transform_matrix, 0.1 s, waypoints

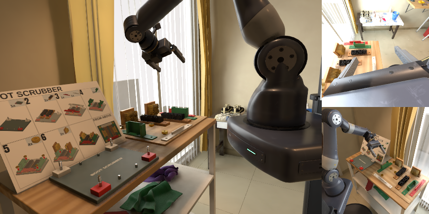R 299 -338 318, -60 -58 -55, -78 56 28, 110. Base. Camera 427 512 314, -9 -98 -20, -99 10 -6
matrix: -0.148 -0.784 -0.603 0.299 -0.600 0.556 -0.575 -0.338 0.786 0.277 -0.552 0.318; gripper: 0.110
base: 0.000 0.000 0.000

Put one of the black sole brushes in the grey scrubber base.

matrix: -0.149 -0.784 -0.603 0.298 -0.600 0.556 -0.575 -0.339 0.786 0.276 -0.553 0.317
base: -0.018 -0.049 -0.047
